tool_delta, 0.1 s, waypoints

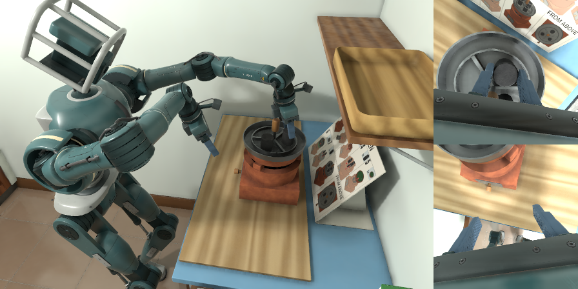R -28 611 799, 41 90 11, 24 1 -97, 90. L 238 612 862, 24 97 3, 14 0 -99, 40. Base. Camera 876, -1 61 79, 100 2 0

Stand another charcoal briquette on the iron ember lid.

R500500500499499500500 L499500503500500500490 B500500500
